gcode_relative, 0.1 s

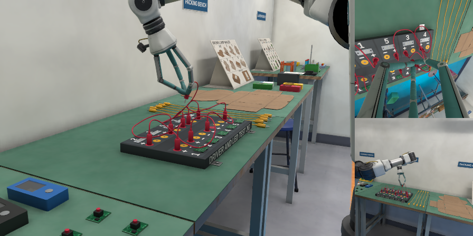R 520 -313 928, -30 -34 -89, -54 -71 45, 2, tips 0 -3 197, 9 3 198, -9 3 198. Base. Camera 96 605 1102, 43 -87 -25, -90 -44 1

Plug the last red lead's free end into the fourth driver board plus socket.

G91 G1 X-16.3 Y4.8 Z-2.9 A-3.3 B2.1 C-0.2 S0.0
